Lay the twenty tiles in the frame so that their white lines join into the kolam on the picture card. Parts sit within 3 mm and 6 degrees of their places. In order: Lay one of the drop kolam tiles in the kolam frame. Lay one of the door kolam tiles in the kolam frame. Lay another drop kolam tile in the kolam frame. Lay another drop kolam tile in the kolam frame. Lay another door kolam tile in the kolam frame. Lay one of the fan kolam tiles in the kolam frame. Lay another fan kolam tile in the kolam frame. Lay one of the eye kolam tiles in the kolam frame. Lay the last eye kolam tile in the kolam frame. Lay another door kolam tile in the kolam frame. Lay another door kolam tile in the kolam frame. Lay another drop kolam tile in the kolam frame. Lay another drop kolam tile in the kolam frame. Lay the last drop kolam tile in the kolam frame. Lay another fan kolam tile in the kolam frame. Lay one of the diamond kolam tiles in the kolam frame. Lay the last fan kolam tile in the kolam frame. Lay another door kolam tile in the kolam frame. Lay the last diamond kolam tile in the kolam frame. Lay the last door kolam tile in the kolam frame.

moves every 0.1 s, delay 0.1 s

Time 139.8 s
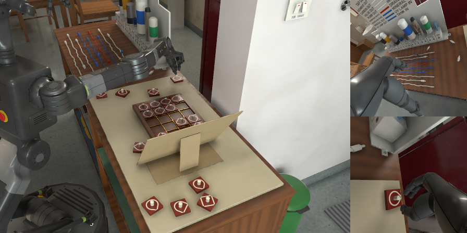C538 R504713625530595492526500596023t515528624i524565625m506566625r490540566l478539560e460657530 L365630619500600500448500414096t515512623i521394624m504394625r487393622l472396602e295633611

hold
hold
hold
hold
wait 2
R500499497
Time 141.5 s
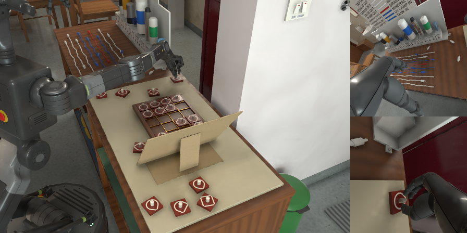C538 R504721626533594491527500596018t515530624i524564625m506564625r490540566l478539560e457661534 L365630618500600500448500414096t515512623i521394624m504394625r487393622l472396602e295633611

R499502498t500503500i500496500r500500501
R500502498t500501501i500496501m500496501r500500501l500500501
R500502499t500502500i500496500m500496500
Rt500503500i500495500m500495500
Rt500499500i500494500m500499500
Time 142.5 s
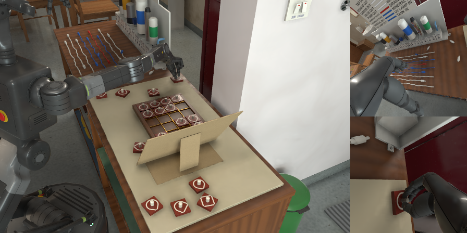C538 R504723626533594491527500596006t515536624i524556625m506556625r490540564l478539558e456663534 L365630618500600500448500414096t515512623i521394624m504394625r487393622l472396602e295633611

R499495498500498500500r500500497l501501497
R499491498500495500500t501510497m500494498r500500497e502494498
R500484498501489501500
R500476497501485501500r500501497l500500498
R499468495501481502500
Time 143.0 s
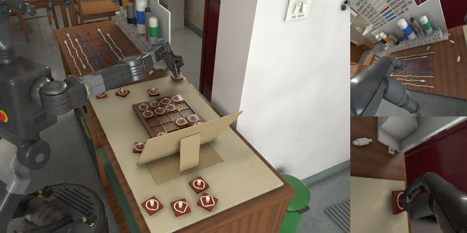C538 R504719626533594494518500598005t515536624i524556625m506557625r490540560l479540554e458661533 L365630618500600500448500414096t515512623i521394624m504394625r487393622l472396602e295633611

R500463491500480502500
R501467480500479502500r500501498l500501498
R502475468500479502500t501512496i499494498m500493497
R503485458500479502500t501513496
R504490455500480502500t501515495i498493498m500492496r499501499l500501499e524500454
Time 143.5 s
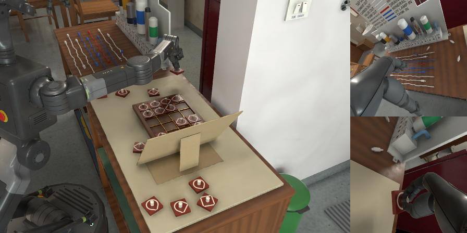C538 R505705618531595505484500599005t515536624i524556625m506556625r490542557l478541551e467657522 L365630618500600500448500414096t515512623i521394624m504394625r487393622l472396602e295633611

R503495453500480502500e521502457
R503496453500480502500r500501499
R503497454499479503500i498492497
R503499454499479502500
R503500455498479502500
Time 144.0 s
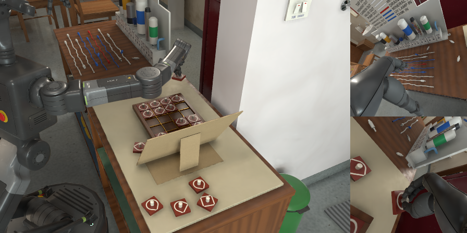C538 R507703597525596515452499588005t515536624i523556625m506556625r490543556l478542551e477658501 L366630618500600500448500414096t515512623i521394624m504394625r487393622l472396602e295633611

R503500454498480502500
R503501455498480503500
R504502454498479502500
R504504455498479502500e501501484
R503504455498479502500
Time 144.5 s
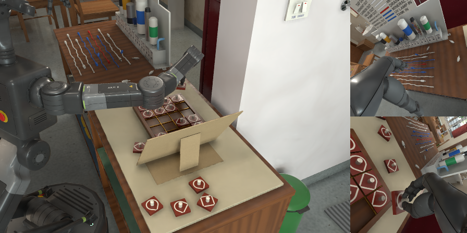C538 R509704576517596521426499567005t515536624i523556625m506556625r490543556l478542551e480661488 L366630618500600500448500414096t515512623i521394624m504394625r487393622l472396602e295633611

R503507456498480502500
R503510460498480501500
R502516471498480501500
R500519482498481501500
R499517493498486501500
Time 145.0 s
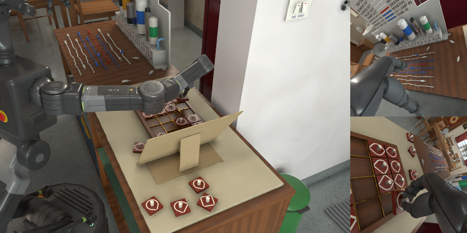C538 R510709558508597523408498538005t515536624i523556625m506556625r490543556l478542551e481662483 L366630618500600500448500414096t515512623i521394624m504394625r487393622l472396602e295633611

R499512497498491500500t501512496i499494498
R499505499498495500500t500510497i499495498m500494497
hold
hold
hold
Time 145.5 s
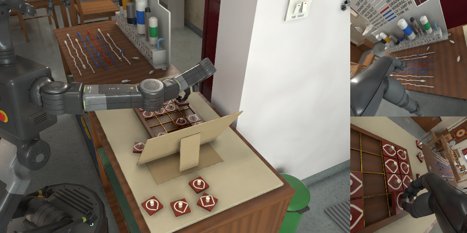C538 R510713557504598522404498527005t515536624i524556625m507556625r490543556l478542551e480664490 L366630618500600500448500414096t515512623i521394624m504394625r487393622l472396602e295633611

hold
hold
hold
R498498501
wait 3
R500504500500499502500
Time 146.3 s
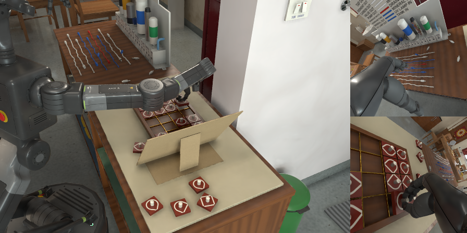C538 R510713557504598521404498527005t515536624i524556625m507556625r490543556l478542551e480664490 L366630618500600500448500414096t515512623i521394624m504394625r487393622l472396602e295633611

R500509501500499505500
R500510501
R499507501
R500504502
R501502505501500500500
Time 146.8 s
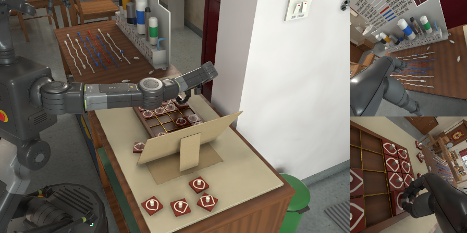C538 R510717558500598521404494527005t515536624i524556625m507556625r490543556l478542551e478666495 L366630618500600500448500414096t515512623i521394624m504394625r487393622l472396602e295633611

R500502504504500499500
R499503501507500497500
R498506498509500496500t501512496m499493496
R498507497508500497500t501514495i499494498m499492496
R498505498506500498500t501515494i499493497m499491496
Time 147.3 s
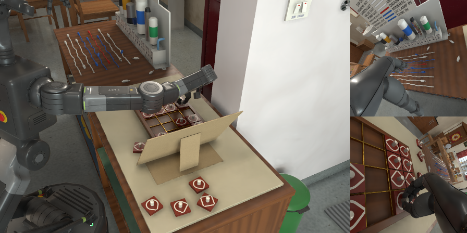C538 R511719558503596529404495526005t515536624i524556625m506556625r490543556l478542551e479667491 L366630618500600500448500414096t515512623i521394624m504394625r487393622l472396602e295633611

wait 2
Rt501515495m500493497
hold
Rt500508498i499497499m500497499
R498500500t500500499i500499500m499500500
Rt500499500i500501500m500501500
R498500499t500499500i500502500m500502500
Rt500499500i500503500m500503500
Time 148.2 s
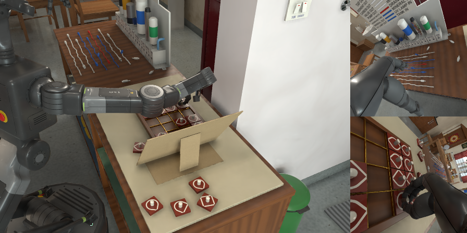C538 R511719558503594533403494526006t516534624i525556625m505556625r490543556l478542551e480669487 L366630618500600500448500414096t515512623i521394624m504394625r487393622l472396602e295633611

Rt500498500i500504501m500503500
Rt500494500i500509501m500508500r500500503l500499503
Rt500494500i500511501r500499504
R498495500499500500500t500497500i500511501r500498507l501498506
R498489500498500500500i500509501l500499504e501492503
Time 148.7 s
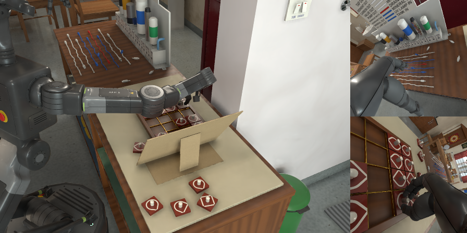C538 R510720558503594533403495526019t515529624i524562625m506564625r490542558l478541553e480669486 L366630618500600500448500414096t515512623i521394624m504394625r487393622l472396602e295633611

R496476500497500500500i500504500r500500504l500500503e502486502
R494463498495500500500i500498500r500500502l500500502
R489451497494500501500i500496500r500500502
R483446495494500501500
R480444494494500501500r500500502l501500501
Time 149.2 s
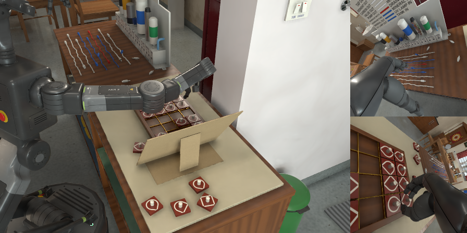C538 R509707557503596527403496526023t515528624i524568625m506565625r490541564l478540558e480662486 L366630618500600500448500414096t515512623i521394624m504394625r487393622l472396602e295633611

R478444493494500500500e501477493
R478444493493499501500e498477497
R477444493493499501500l500499501e498477501
R477444493493500501500e498477504
R476445493493500501500
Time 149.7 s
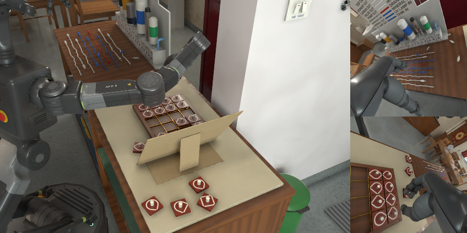C538 R499681554502599517403497526022t515528624i524566625m506565625r490541566l479540559e480652483 L366630618500600500448500414096t515512623i521394624m504394625r487393622l472396602e295633611

R476445492494500501500
R475445492494500501500
R475447492494500501500e492467506
R476452493493499501500e488457502
R481461493494500501500e487456499
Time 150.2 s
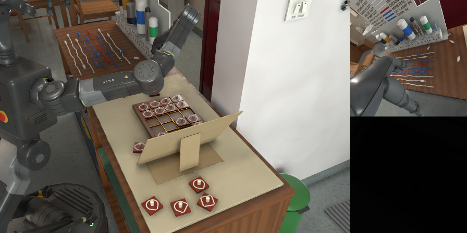C538 R488656550501600507403499526022t515528624i524566625m506565625r490541566l479539560e478641485 L366630618500600500448500414096t515512623i521394624m504394625r487393622l472396602e295633611

R486472495495500501500e488467501
R493485497e492481501
R497494499499500500500
hold
hold
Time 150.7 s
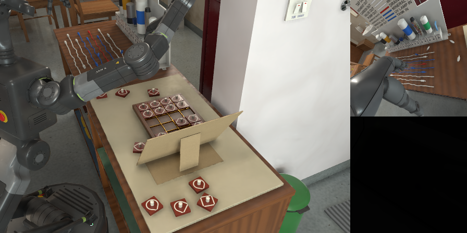C538 R483644547500600500403500526022t515528624i524566625m506565625r490541566l479539560e474626484 L365630618500600500448500414096t515512623i521394624m504394625r487393622l472396602e295633611

hold
hold
hold
B500500496
B500500486
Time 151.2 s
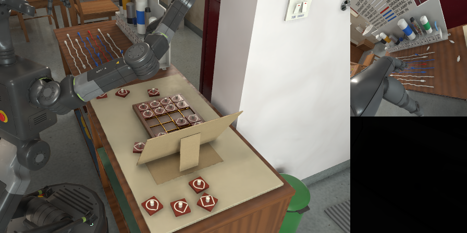C538 R483644547500600500403500526022t515528624i524566625m506565625r490541566l479539560e474626484 L366630618500600500448500414096t515512623i521394624m504394625r487393622l472396602e295633611

B500500472
B500500458
B500500446
B500500436
B500500428
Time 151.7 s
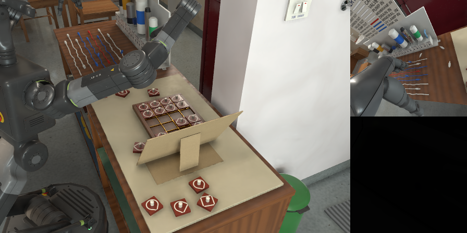C538 R488644529500600500408500538022t515528624i524566625m506565625r490541566l479539560e472626470 L382630614500600500437500422096t515512623i521394624m504394625r487393622l472396602e308633615

B500500423
B500500420
B500500420
B500500423
B500500430
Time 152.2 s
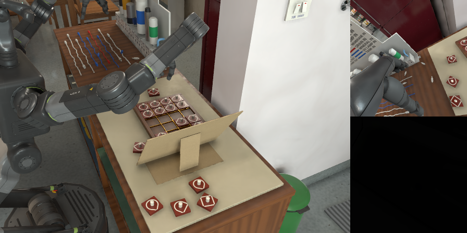C538 R492644488500600500422500562022t515528624i524566625m506565625r490541566l479539560e461627437 L413630600500600500418500442096t515512623i521394624m504394625r487393622l472396602e342633621

B500500438
B500501449
B500501462
B500500476
hold
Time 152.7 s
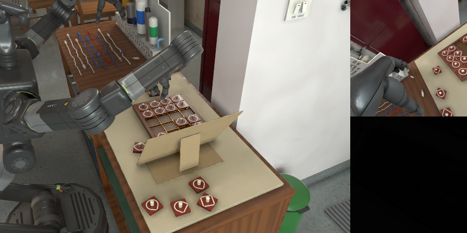C538 R489644461500600500435500576022t515528624i524566625m506565625r490541566l479539560e447627415 L431630585500600500409500458096t515512623i521394624m504394625r487393622l472396602e368633619

hold
hold
hold
hold
hold
R501499495501503499500
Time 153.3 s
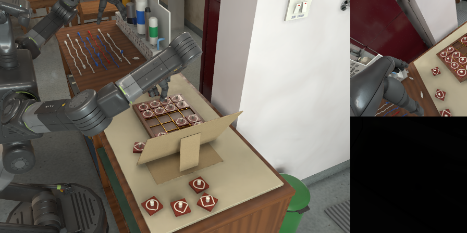C538 R488644460500600500435500576022t515528624i524566625m506565625r490541566l479539560e445627413 L432630585500600500409500459096t515512623i521394624m504394625r487393622l472396602e370633618

R504500488501506497500
R507504475502510495500
R508508463502513493500
R506515452501515492500
R502521447499512492500e477518461
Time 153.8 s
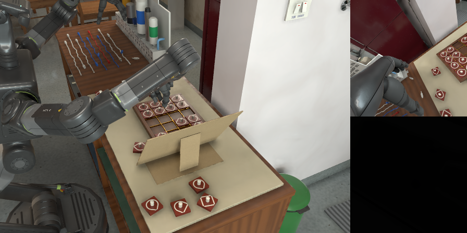C538 R491646452506600502444502583022t515528624i524566625m506565625r490541566l479539560e442629406 L432630585500600500409500459096t515512623i521394624m504394625r487393622l472396602e370633619

R499528446496502496500
R497533448495492501500
R496539453499490502500
R496544457505493501500
R494549465506491501500
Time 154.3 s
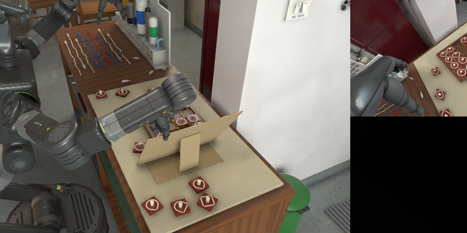C538 R492660427510599499446507584022t515528624i524566625m506565625r490541566l479539560e436638393 L432630585500600500409500459096t515512623i521394624m504394625r487393622l472396602e370633618

R493553473503486503500e494518491
R491557485500482503500
R490559492498482503500
R487560498497482503500
R486558500497482503500
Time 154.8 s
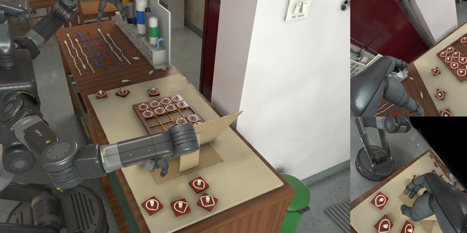C538 R489687415506600505429501570022t515528624i524566625m506565625r490541566l479539560e433648387 L432630585500600500409500459096t515512623i521394624m504394625r487393622l472396602e370633619

R485554502497482503500
R486546502497483502500e504506502
R489533502497486502500
R493520501498490501500
R496508501
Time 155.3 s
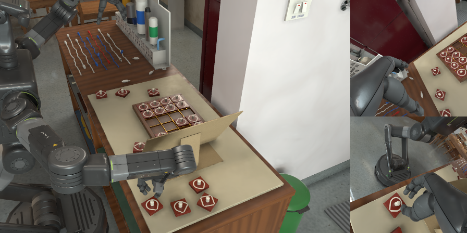C538 R483711415501600501412500548022t515528624i524566625m506565625r490541566l479539560e434653388 L432630585500600500409500459096t515512623i521394624m504394625r487393622l472396602e370633619

R498502500500498500500
hold
R499498501
hold
R499501501
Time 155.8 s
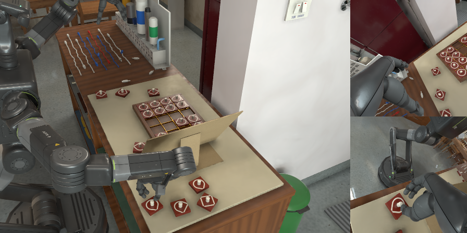C538 R483714415500600500410500543022t515528624i524566625m506565625r490541566l479539560e435653389 L432630585500600500409500459096t515512623i521394624m504394625r487393622l472396602e370633618

R500506501
R501512501i500499500
R501516502t500506499i499497499m500498499r500500499l500500499
R500515501t500503500i500495500m501496500l501500500
R500511501t500503500l501500500
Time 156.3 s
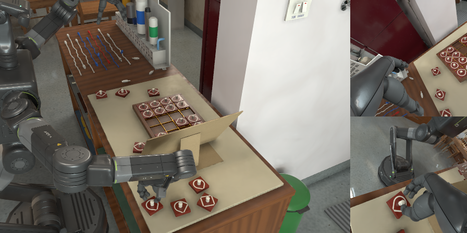C538 R483719416500600500410500543018t515531624i524564625m506564624r490541566l479539559e436655390 L432630585500600500409500459096t515512623i521394624m504394625r487393622l472396602e370633618

R499506500t500501500i500499500m500499500
R499504501t500499500i500499500m500499500
R498502500t500502500i500495500m500496500
R499502500t499502501i500496501
R499501500i500495500m500496501
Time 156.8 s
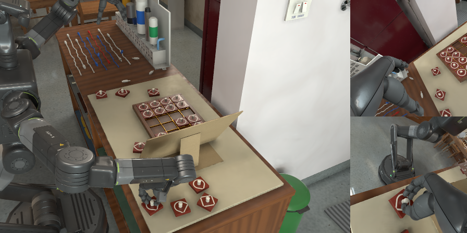C538 R483722416500600500410500543014t515532624i524561625m506561625r490541566l479539559e437656390 L432630585500600500409500459096t515512623i521394624m504394625r487393622l472396602e370633618

Rt500503501i500494500m500496501
Rt500505500i500494500m500495500
Rt500503499i499498499m500498499
Rt501510497i499497498m499496498r500500499l500500499
Rt502516494i498494497m499494496r500500497l500500497
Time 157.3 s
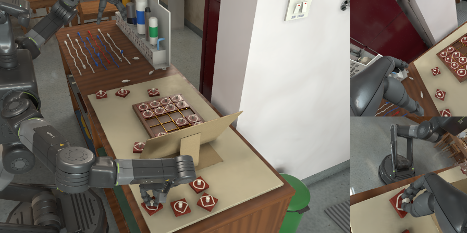C538 R483723416500600500410500543006t515534625i524555626m507556626r490541566l479539559e437656390 L432630585500600500409500459096t515512623i521394624m504394625r487393622l472396602e370633619

R499494500500501499500t502518494i498492497m499492496
R499489500502503498500r500500497l501500497
R498479500505504496500i498490496m500491496r500500497l501500497
R495471501508504494500
R487464505508501491500t501516494r499500497l500500498
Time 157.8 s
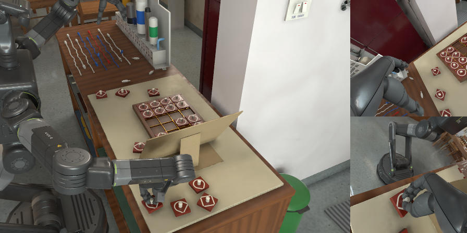C538 R483720416502600503411501546003t515537624i524555626m506556625r491540562l480539555e434655388 L432630585500600500409500459096t515512623i521394624m504394625r487393622l472396602e370633619

R476463511507498489500
R463470522506499488500r500501497l500501498
R454480532507503489500
R452488540507508491500
R455492545506511493500r499501498l500501499e464518486
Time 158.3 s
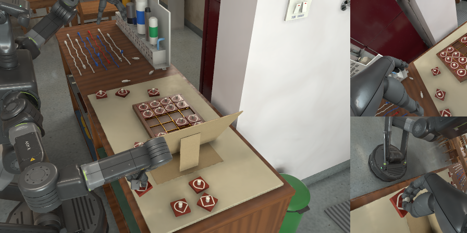C538 R472705423520597515413511548003t515537624i525555625m506556625r490541558l479540552e417659376 L432630585500600500409500459096t515512623i521394624m504394625r487393622l472396602e370633619

R462494551506513494500e475514491
R469496556506514496500e488509496
R478498560506514497500r500502499l500501499
R487501562505514498500
R499503562505514498500
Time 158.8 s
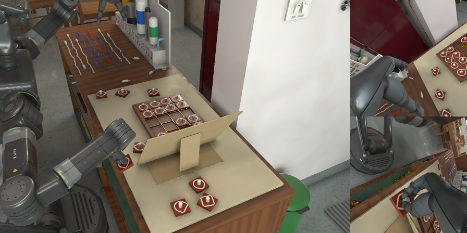C538 R455703447533593517426514566003t515537624i525555625m506556625r490542556l478541551e408664372 L432630584500600500409500459096t515512623i521394624m504394625r487393622l472396602e370633618

R509504563505515499500
R519505560505515501500
R526505559505513504500
R531505556503506508500e556474542
R534504554501498511500e557475553
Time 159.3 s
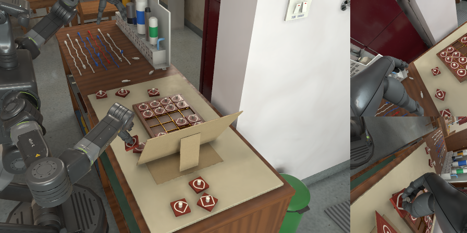C538 R460705476536592515444509582003t515537624i525555625m506556625r490543556l478542550e426655381 L432630585500600500409500459096t515512623i521394624m504394625r487393622l472396602e370633618

R536503553499492511500
R536504553498490511500
R534504552498488509500
R531505548497487508500e536504570
R524509538497487507500e527506564
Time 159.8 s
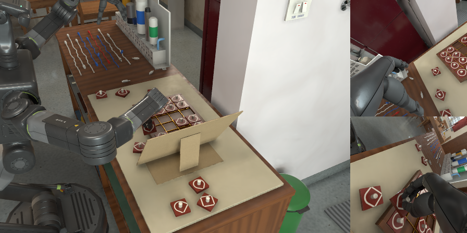C538 R476707501517597516434499575003t515537624i525555625m506556625r490543556l478542550e451648411 L433630585500600500409500459096t515512623i521394624m504394625r487393622l472396602e370633618

R517512528497489507500
R509514515497492505500
R503511507498494503500
R500506501
hold
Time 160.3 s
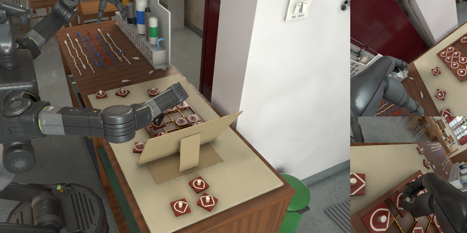C538 R484713514504599513423495563003t515537624i525555625m506556625r490543556l478542550e459652433 L432630585500600500409500459096t515512623i521394624m504394625r487393622l472396602e370633618

hold
hold
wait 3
R500499499
R500499498
hold
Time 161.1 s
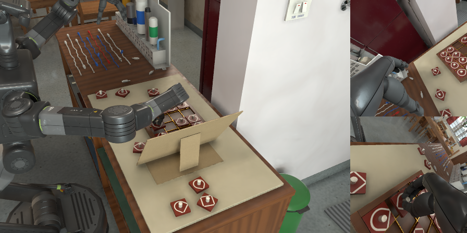C538 R484714514504599513422495563003t515537624i525555625m506556625r490543556l478542550e459653433 L432630585500600500409500459096t515512623i521394624m504394625r487393622l472396602e370633618

hold
hold
R499503500501499501500
R499508500503499502500
R499510500
R499507499501500501500
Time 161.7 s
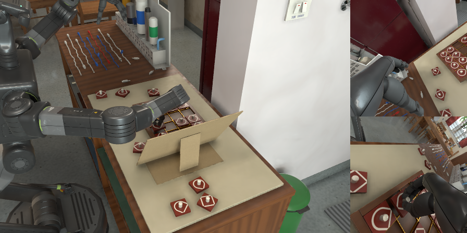C538 R484715513503599514422493562003t515537624i525555625m506556625r490543556l478542550e460654434 L432630585500600500409500459096t515512623i521394624m504394625r487393622l472396602e370633618

R498504496
R497502493
R498502495497500501500
R499503499494500502500
R500506502491500503500
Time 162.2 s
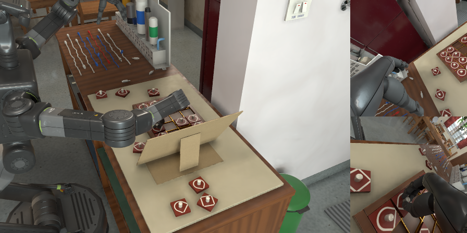C538 R483718512502599515422492562003t515537624i524554625m506556625r490543556l478542550e459656432 L432630585500600500409500459096t515512623i521394624m504394625r487393622l472396602e370633618

R500506502491500503500
R499504501494500503500
R499501500
R499500499499500500500
hold
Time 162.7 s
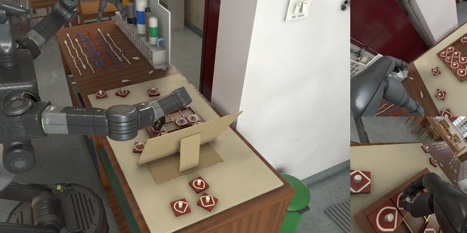C538 R484720513497600504422495563003t514537624i524554625m506556625r490543556l478542550e460656439 L432630585500600500409500459096t515512623i521394624m504394625r487393622l472396602e370633618

hold
R499499499t501508498i498495498m500495498
R499499500t500501500i500500501m500499500
Rt500499500i500501500m500501500
Rt500499500i500501500m500502500
Rt500498499i500502499m500502499
Rt500497500i500503500m500503500
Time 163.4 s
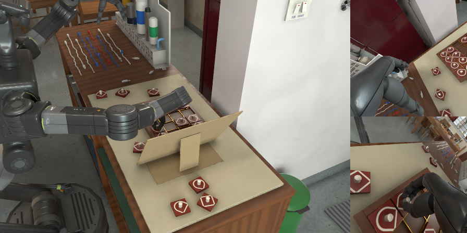C538 R484720513498600504422496563007t514535624i525556626m506558626r490543556l478542550e460656440 L432630585500600500409500459096t515512623i521394624m504394625r487393622l472396602e370633618

Rt500491500i501511500m500508500r500498504l500499503
Rt501490500i499509500m500508500r500499503
R500498500t501490500m500505499r500498507l501498506
R500496500t501493501i499501500m500501500r500499504l500499503
R499494500500501501500r500500504e500495502
